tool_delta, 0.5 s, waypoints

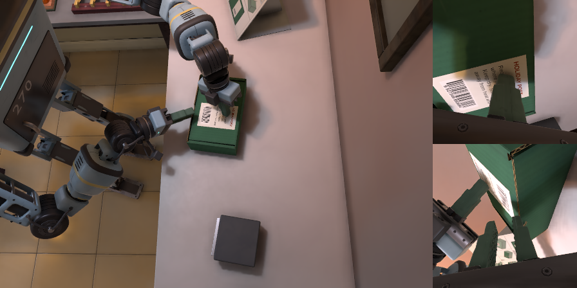R -163 905 387, 82 35 45, -42 91 5, 21. L -52 916 394, 12 95 -28, 81 -26 -52, 0. Base. Camera 1005, -8 95 30, 100 9 0

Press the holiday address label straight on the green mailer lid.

R502502440499500501519 L503498506501501500500 B500500500
